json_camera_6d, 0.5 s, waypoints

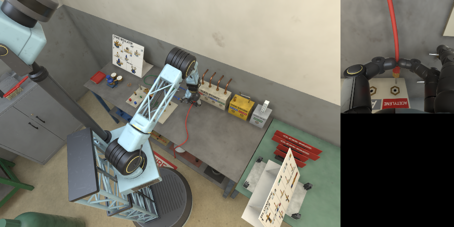R 185 -81 1569, 9 50 86, -80 -47 36, 1, tips 0 -14 159, 30 95 176, 0 11 161, -30 94 176. Base. Camera 1344, -15 -53 -84
{"arm": {"position": [0.185, -0.081, 1.569], "rotation": [-0.588, 0.725, -0.359, -0.804, -0.473, 0.361], "gripper": 0.001, "thumb": [0.000, -0.014, 0.159], "index": [0.030, 0.095, 0.176], "middle": [0.000, 0.011, 0.161], "ring": [-0.030, 0.094, 0.176]}, "base": [0.000, 0.000, 0.000]}

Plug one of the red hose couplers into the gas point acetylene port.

{"arm": {"position": [0.185, -0.081, 1.569], "rotation": [-0.589, 0.724, -0.359, -0.803, -0.474, 0.360], "gripper": 0.000, "thumb": [0.000, 0.008, 0.143], "index": [0.030, 0.095, 0.176], "middle": [0.000, -0.024, 0.134], "ring": [-0.030, 0.095, 0.176]}, "base": [0.000, 0.000, 0.000]}
